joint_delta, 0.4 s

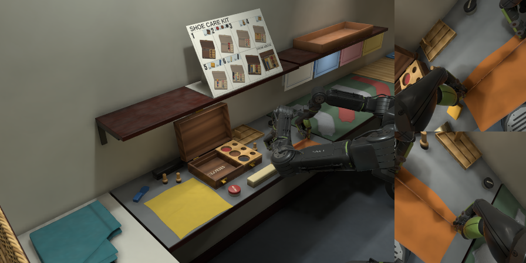R joints 58 28 -55 84 49 -88 33, 544 -149 25, -33 -5 -94, 93 14 -33, 0, tips 15 39 125, 24 46 124, 6 45 125, -10 43 56, -22 42 51. L joints 63 19 -65 81 50 -88 45, 536 64 25, -34 4 -94, -93 13 34, 0, tips 17 -43 124, 26 -50 126, 6 -44 124, -10 -43 56, -22 -42 51. Torso joints 375. Base. Camera -309 1176 913, 69 -54 -48, -64 -77 -6

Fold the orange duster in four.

R502496499490499504495510t500490500i500519501m500520501r501497507l501498505 L501496500490499504495510t498515500i499484500m500481501r499502508l501503506 B500500500
